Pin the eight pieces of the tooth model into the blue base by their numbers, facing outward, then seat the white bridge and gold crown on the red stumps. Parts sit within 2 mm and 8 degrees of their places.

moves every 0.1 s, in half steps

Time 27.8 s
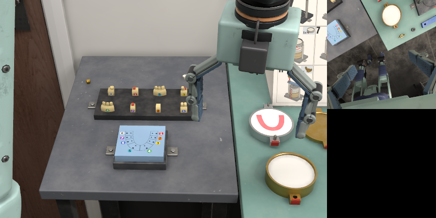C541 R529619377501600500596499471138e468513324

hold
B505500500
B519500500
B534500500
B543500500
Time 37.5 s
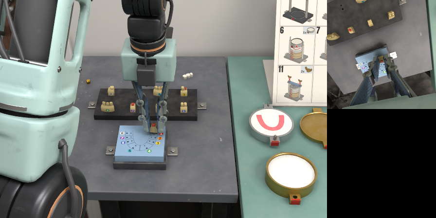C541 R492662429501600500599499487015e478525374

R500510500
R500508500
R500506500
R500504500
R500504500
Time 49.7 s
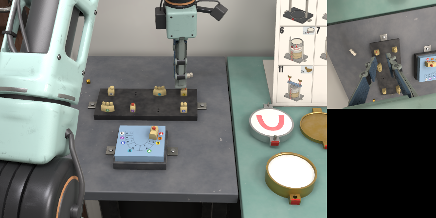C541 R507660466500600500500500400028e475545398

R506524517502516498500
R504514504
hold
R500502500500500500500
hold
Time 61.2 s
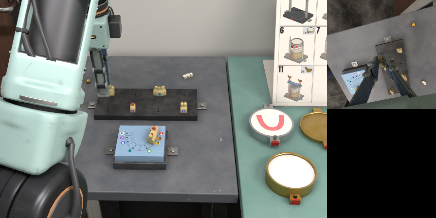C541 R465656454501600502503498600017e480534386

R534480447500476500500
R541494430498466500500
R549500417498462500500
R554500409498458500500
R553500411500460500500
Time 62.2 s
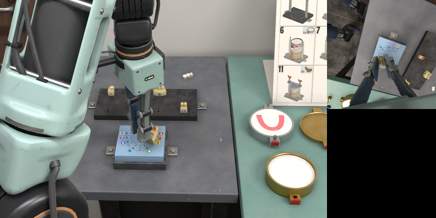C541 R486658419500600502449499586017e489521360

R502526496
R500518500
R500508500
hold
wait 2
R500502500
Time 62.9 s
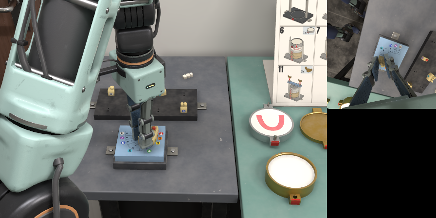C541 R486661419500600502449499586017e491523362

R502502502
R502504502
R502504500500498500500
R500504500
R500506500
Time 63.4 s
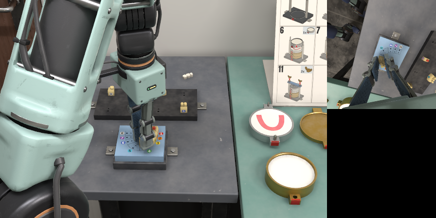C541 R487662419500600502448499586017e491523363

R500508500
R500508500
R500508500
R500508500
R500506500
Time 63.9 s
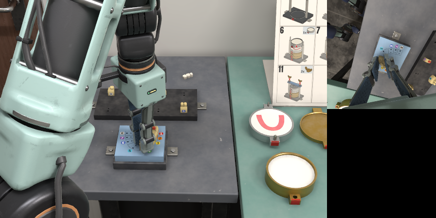C541 R487664419500600502448499586017e492524365

R500504500
hold
hold
R500502500500500500510
R500502500500500500506
hold
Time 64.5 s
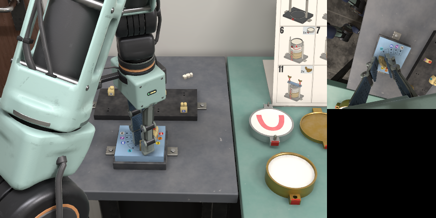C541 R487665419500600501448499586023e492525365

hold
R500492500
R500482500
R500470500500502500500
R500460504
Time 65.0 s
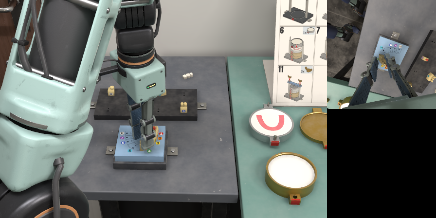C541 R487660419500600502449499586023e491523363

R502464520500506500507
R506480541500514500500
R509494567500522500500
R513500590500530500500
R513502606500536500500
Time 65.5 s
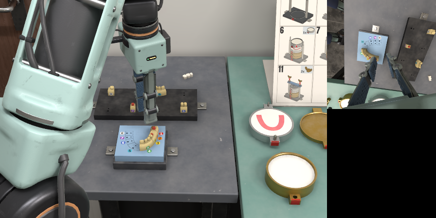C541 R489656433500600502463499593030e492526368

R515502612500540500500
R514504614500540500500
R513510610502538500500
R512518600502534500500
R510530575502526500500
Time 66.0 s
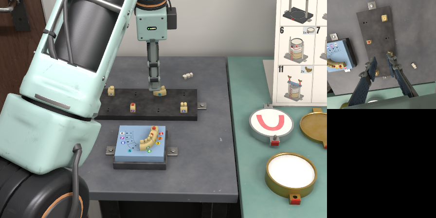C541 R493659464500600500501500600030e493541388

R509532551502518498500
R504526524502508498500
R501514508
hold
hold
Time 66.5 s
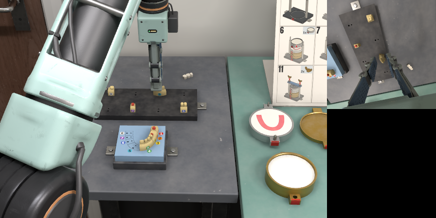C541 R494664469500600501507499600030e493548394

hold
R500512500
R500524500
R500528500
R500524500
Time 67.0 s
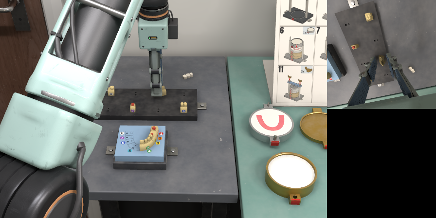C541 R494668469500600501506499600030e494550395

R500514500
R500506500
R500502500
R500502500500502500480
hold
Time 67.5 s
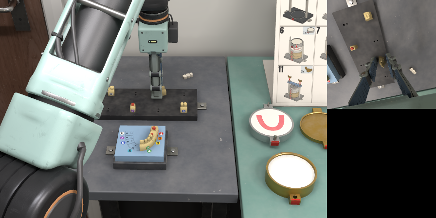C541 R494670469500600501507499600023e494551396

R500500500500500500500
hold
hold
hold
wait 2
R500486500
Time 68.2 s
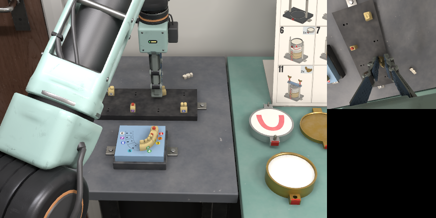C541 R494670469500600501507499600017e494551396

R500470500
R500448500
R498436496500502500500
R494442479500506500500
R488462459500514500500
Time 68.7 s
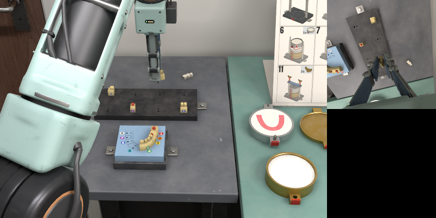C541 R493656466501600502510498599017e492543390

R483482434500524500500
R477494409498534500500
R471498390498540502500
R470500384498540502500
R470500384498540500500
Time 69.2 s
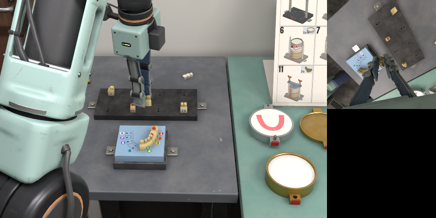C541 R486655439501600502543498590017e485527375

R471500390498540500500
R477504411498532502500
R482510436498522502500
R490520465498514500500
R496528483498506500500
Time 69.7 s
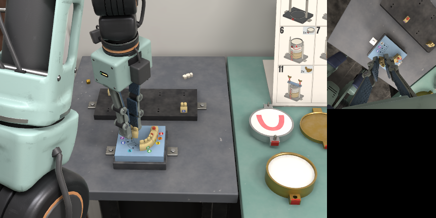C541 R480658421501600502562498578017e478519364

R499528494
R500518500
R500508500
hold
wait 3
R502500500
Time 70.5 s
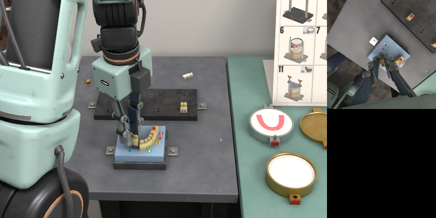C541 R480661421501600501562499578017e479521367

R504502500
R502504500
R500506500
R500506498
R500506498500500500492
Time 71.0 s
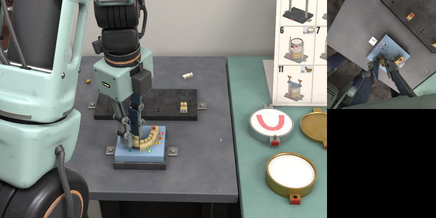C541 R481662421501600501562499578017e479521368

R500508500
R500508500
R500508500
R500508500
hold
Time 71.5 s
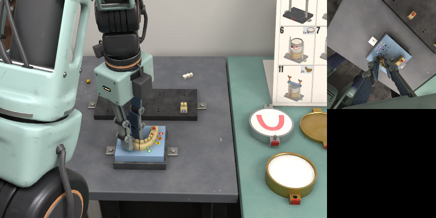C541 R481664421501600501562499578017e480522370

R500502500
hold
hold
R500502500500500500510
R500502500500500500506
hold
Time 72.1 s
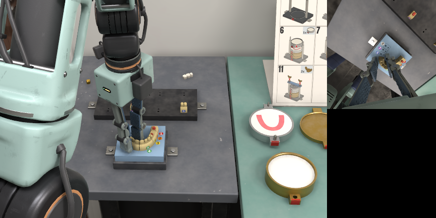C541 R481665421501600501562499578023e480523370

hold
R500492500
R500482500
R502468502
R504458504500498500500
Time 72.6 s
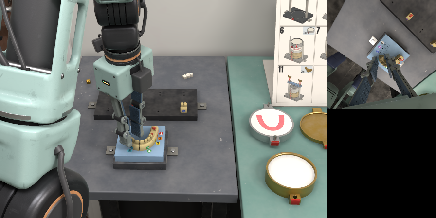C541 R481661421501600501562499578023e479521367

R513464515500492500505
R527482533500482500500
R544496557498470500500
R560500579498460500500
R571504592500452502500
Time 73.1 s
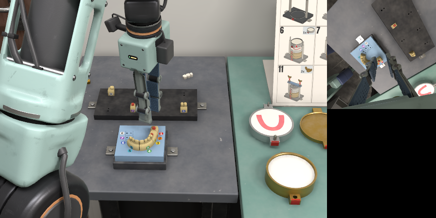C541 R492656435501600500539499592028e485524370

R575510594502450500500
R566520581502456500500
R552532566502464498500
R534534544502476498500
R516524522
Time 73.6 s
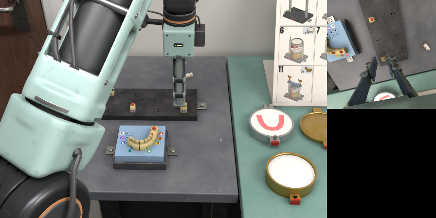C541 R507662453500600500508500600028e499539382

R505514509502496498500
hold
hold
hold
R500512500
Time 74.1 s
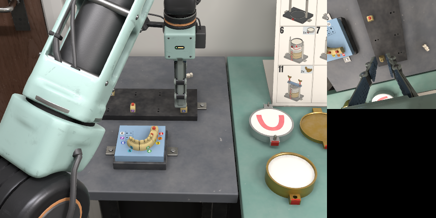C541 R507664453501600501507499600028e499540383

R498522500
R498528498
R500524500
R502514500
R500506500
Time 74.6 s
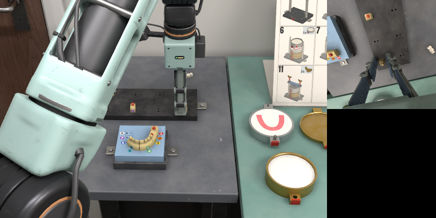C541 R507669453501600501507499600028e500543385

hold
hold
R500500500500500500481
hold
hold
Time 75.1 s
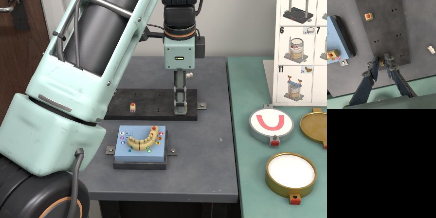C541 R507670453501600501507499600016e500543386

hold
hold
hold
R500500500500500500493
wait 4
R500488500
R500472500
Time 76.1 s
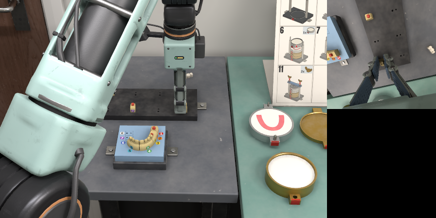C541 R507669453501600501507499600015e500543385

R500448500
R498434498500504500500
R491442491500512502500
R482462482498522502500
R469482469498538500500
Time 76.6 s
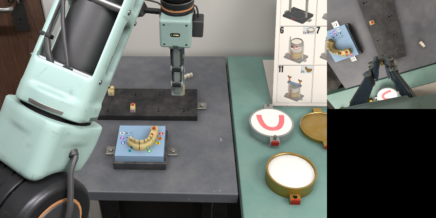C541 R505655451500600501516499599015e496535379

R458494460500554500500
R451500453500562500500
R449500449498566500500
R447500446498568500500
R447500448498568500500
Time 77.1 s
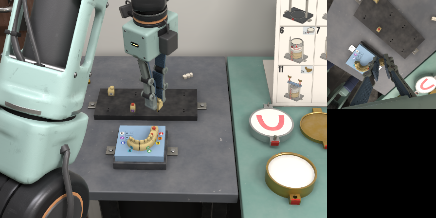C541 R492654439501600501567498574015e483525373

R447500448498568500500
R453500453500562502500
R462504460500552502500
R471510471498538500500
R482520484498522500500
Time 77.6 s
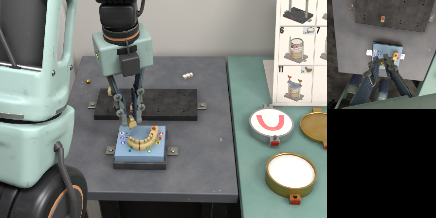C541 R480655427501600500596499530015e474520368

R492528495500508500500
R498526498500504502500
R500518500
hold
hold
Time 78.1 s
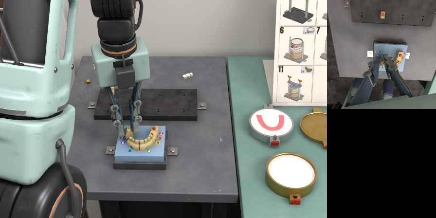C541 R479661426500600500597500525015e474522371

R500500500
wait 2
R500500498
R502502496
R502504498
R500506498
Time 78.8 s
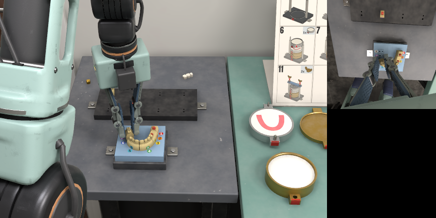C541 R479661426500600500597500525015e474522371

R500506500
R500506500
R500506500
R500508500
R500508500
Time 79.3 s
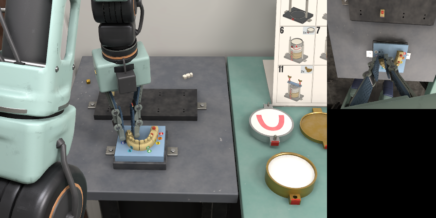C541 R479663426500600500597500525015e475523373

R500508500
R500506500
R500504500
hold
hold
R500502500500500500510
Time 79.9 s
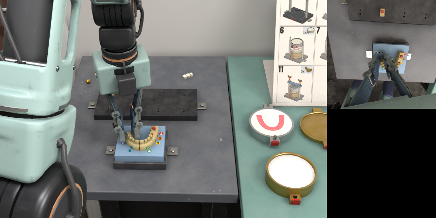C541 R479664426500600500597500526015e475523374

R500502500500500500506
hold
hold
R500494500
R500482500
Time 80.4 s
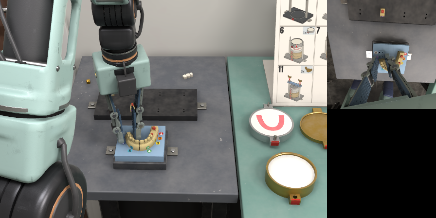C541 R479664426500600500597500526021e475523373

R500468500
R500460502500498500500
R499466510500488500506
R500480520500478500500
R499494530500464500500
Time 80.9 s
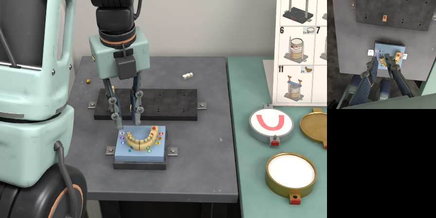C541 R479656428501600501594499534027e474521369

R498500542500450500500
R499502550500440500500
R496502554500436500500
R497500552500436500500
R496500554502434500500
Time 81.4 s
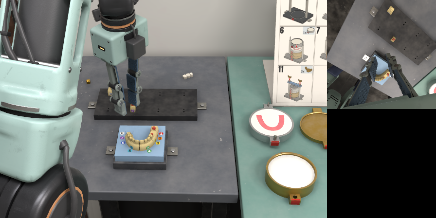C541 R478656441501600500562499578027e479526376

R499504552502436500500
R499510552500438500500
R497520546500446500500e529536533
R498532536502456500500
R500532522502472500500
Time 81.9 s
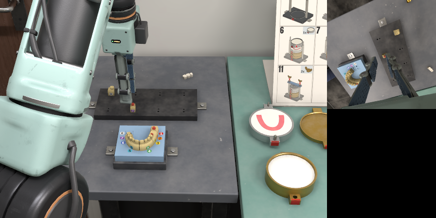C541 R478659453500600500516500599027e486535385

R499524510502486500500
R498512504
R500504500
hold
R500500500
hold
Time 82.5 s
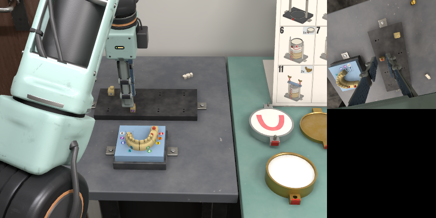C541 R478664455500600501507499600027e487538387

R500506500
R500518500
R500526500
R500526500
R500520500
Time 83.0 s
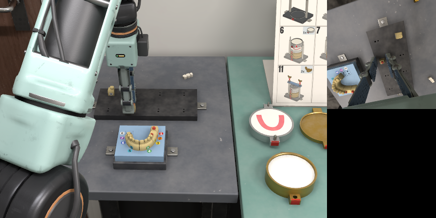C541 R478669455500600501507499600027e488540389

R500512500
hold
hold
R500500500500500500482
hold
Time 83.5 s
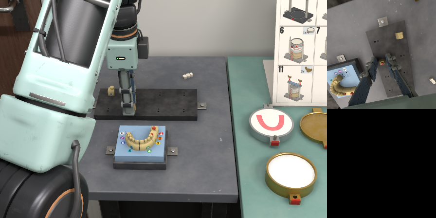C541 R478670455500600501507499600023e488541390

hold
hold
hold
hold
R500500500500500500493
hold
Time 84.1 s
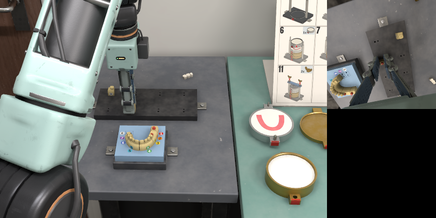C541 R478670455500600501507499600015e488541390

hold
hold
hold
R500486500
R500470500
R500448500
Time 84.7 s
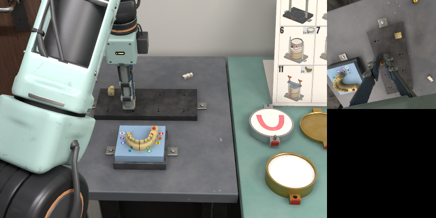C541 R478665455500600501507499600015e488539389

R500434498500502500500
R501442494498510500500
R501462486498522500500
R500482478500536500500
R501494468500548500500
